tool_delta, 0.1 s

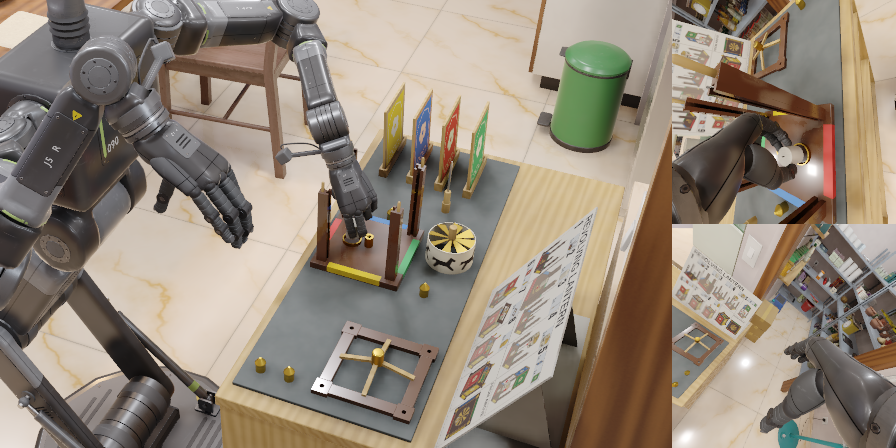R -143 753 911, 0 100 0, 94 0 -35, 96, tips 15 -12 123, 21 106 124, 4 106 125, -13 107 122, -28 104 102. L 74 1208 1451, 19 95 26, -32 -19 93, 25, tips 15 -27 125, 24 -68 125, 6 -66 125, -10 -42 58, -21 -41 52. Base. Camera 2119, 2 64 77, 100 -3 0

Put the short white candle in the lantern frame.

R500500500500500500500 L502499504499501500485t500492498i500504499m500504499r500501501l500500500 B500500500
